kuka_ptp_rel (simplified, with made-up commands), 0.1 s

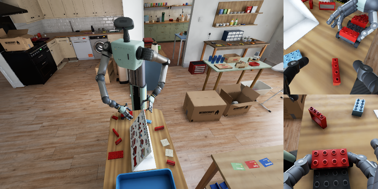R joints 39 4 -75 58 -61 3 90, 337 165 850, -40 63 -66, 83 55 2, 57, tips 0 -40 144, 23 78 145, 0 34 146, -23 78 145. L joints -65 15 14 116 -22 8 93, 226 280 899, 78 -31 -55, -39 -92 -4, 82, tips 0 51 145, 23 -100 132, 0 -49 147, -23 -98 133. Torso joints 921. Base. Camera 1146 781 1883, -69 -40 -61, -48 88 -3

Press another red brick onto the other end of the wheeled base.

R: PTP_REL {A1 0.04, A2 -0.15, A3 -0.01, A4 -0.55, A5 -0.06, A6 0.55, A7 -0.33}
R: GRIP(41.6)
L: GRIP(82.1)
